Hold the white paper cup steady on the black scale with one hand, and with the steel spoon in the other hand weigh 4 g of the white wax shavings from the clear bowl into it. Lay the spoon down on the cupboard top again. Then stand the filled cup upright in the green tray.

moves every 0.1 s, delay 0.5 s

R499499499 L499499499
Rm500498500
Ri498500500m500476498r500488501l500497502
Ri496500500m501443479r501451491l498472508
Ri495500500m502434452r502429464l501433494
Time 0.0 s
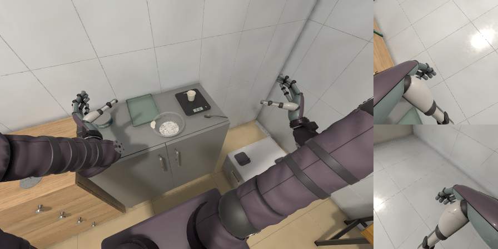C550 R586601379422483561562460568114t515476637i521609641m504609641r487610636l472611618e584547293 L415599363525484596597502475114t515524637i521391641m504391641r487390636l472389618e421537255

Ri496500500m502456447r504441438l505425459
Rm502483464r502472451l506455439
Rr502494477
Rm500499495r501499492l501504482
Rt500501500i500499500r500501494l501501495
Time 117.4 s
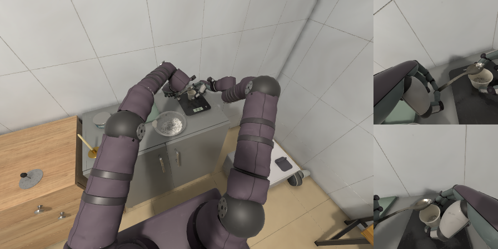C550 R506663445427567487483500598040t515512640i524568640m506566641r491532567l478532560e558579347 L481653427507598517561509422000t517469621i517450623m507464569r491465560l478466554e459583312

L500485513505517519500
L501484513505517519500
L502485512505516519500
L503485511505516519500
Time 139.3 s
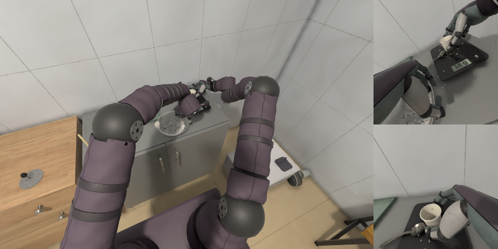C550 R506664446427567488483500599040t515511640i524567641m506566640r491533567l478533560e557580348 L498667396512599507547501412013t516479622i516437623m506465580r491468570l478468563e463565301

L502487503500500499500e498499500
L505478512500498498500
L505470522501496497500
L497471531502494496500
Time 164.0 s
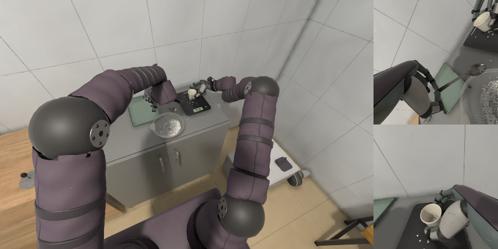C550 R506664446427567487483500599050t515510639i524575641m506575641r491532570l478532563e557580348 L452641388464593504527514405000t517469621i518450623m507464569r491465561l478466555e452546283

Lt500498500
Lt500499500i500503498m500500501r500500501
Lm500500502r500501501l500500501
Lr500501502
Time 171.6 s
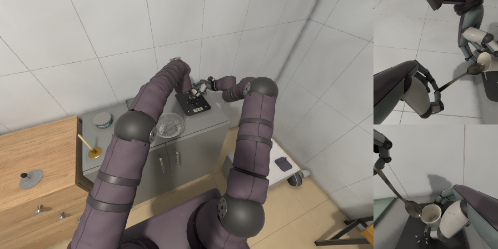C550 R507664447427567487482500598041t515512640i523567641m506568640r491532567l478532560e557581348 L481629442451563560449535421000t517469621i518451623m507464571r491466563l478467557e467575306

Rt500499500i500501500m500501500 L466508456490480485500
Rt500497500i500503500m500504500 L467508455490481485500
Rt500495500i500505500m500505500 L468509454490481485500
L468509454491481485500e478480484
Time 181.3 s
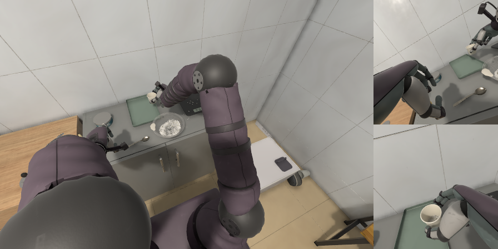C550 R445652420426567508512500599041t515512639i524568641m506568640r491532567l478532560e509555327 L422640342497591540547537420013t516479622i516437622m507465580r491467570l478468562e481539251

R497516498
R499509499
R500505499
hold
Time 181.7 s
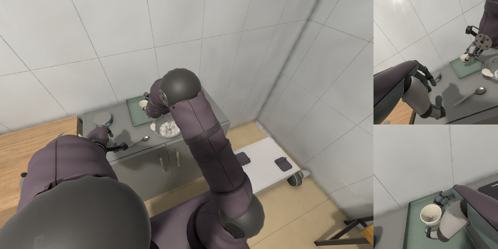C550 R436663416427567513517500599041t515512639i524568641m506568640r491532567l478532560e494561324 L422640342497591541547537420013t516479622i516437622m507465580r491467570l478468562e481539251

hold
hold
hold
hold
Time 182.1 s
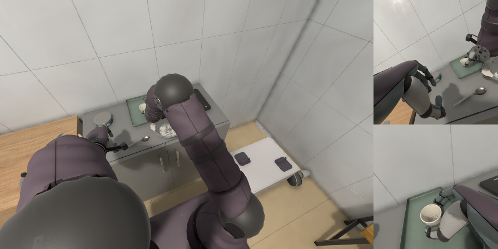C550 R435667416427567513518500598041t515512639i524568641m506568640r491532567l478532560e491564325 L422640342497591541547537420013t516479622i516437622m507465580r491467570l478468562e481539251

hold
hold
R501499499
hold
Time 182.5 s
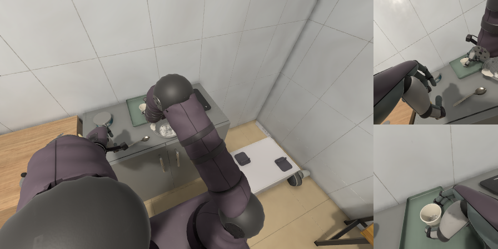C550 R435668416427567513518500598041t515512639i524568641m506568640r491532567l478532560e491564325 L422640342497591541547537420013t516479622i516437622m507465580r491467570l478468562e481539251

hold
Rt500501500
Rt500501500m500500501
Rt500498500i500502500m500502500
Rt500495500i500505500m500505500
Rt500489500i500512500m500512500r500500501l500500501
Rt500490500i500513500m500513500r500500502l500500502
Rt500494500i500509500
Rr500500502
Rl500500501
hold
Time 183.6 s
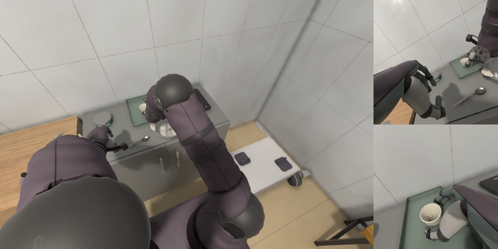C550 R435668416427567513518500598052t515507639i524574641m506574640r491532567l478532560e491564325 L422640342497591541547537420013t516479622i516437622m507465580r491467570l478468562e481539251

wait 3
R501499500
R503497499
R506494498
R512489497
R518483496
R524478495
R530472494
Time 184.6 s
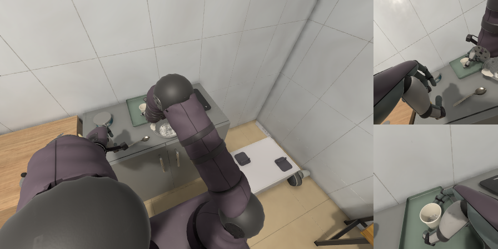C550 R435668416427567513518500598067t515501639i524583641m506583640r491532570l478532562e492564325 L422640342497591541547537420013t516479622i516437622m507465580r491467570l478468562e481539251

R536467492
R542461491
R545457490
R547456490
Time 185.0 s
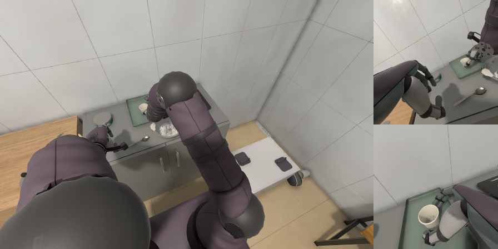C550 R439664415427567513518500598067t515501639i524583641m506583640r491532570l478532562e496560325 L422640342497591541547537420013t516479622i516437622m507465580r491467570l478468562e481539251

R542460491e547473480
R534468493
R523479494
R512488497
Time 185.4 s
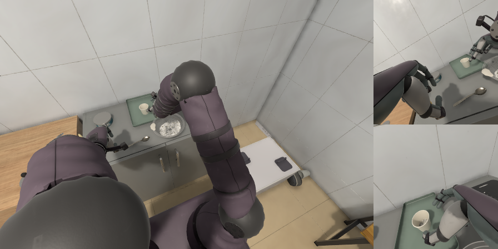C550 R450654413427567513518500598067t515501639i524583641m506583640r491532570l478532562e509550321 L422640342497591541547537420013t516479622i516437622m507465580r491467570l478468562e481539251

R506494498
R502497499
hold
hold
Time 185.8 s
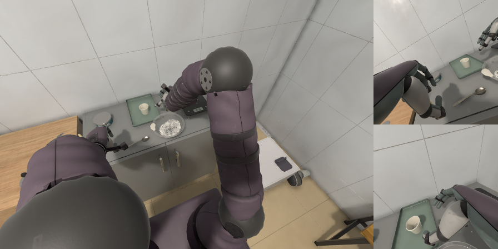C550 R462643411427567513518500598067t515501639i524583641m506583640r491532570l478532562e521543316 L422640342497591541547537420013t516479622i516437622m507465580r491467570l478468562e480539251

hold
hold
hold
R499498499
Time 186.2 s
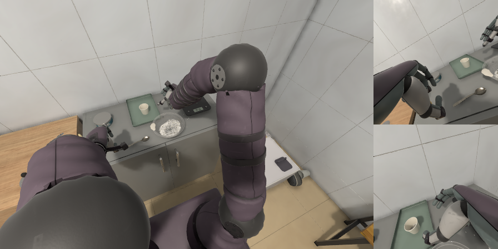C550 R465641411427567513518500598067t515501639i524583641m506583640r491532570l478532562e523542315 L422640342497591541547537420013t516479622i516437622m507465580r491467570l478468562e480539251

hold
hold
hold
hold
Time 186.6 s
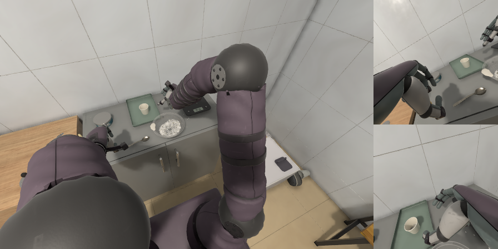C550 R465641411427567513518500598067t515501639i524583641m506583640r491532570l478532562e523542315 L422640342497591541547537420013t516479622i516437622m507465580r491467570l478468562e480539251

hold
hold
hold
hold
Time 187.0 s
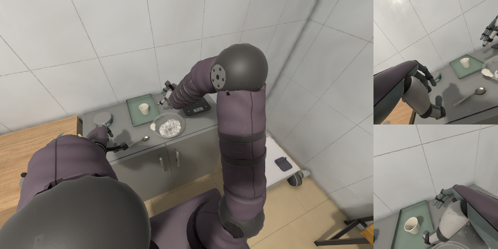C550 R464641411427567513518500598067t515501639i524583641m506583640r491532570l478532562e523542315 L422640342497591541547537420013t516479622i516437622m507465580r491467570l478468562e480539251

done
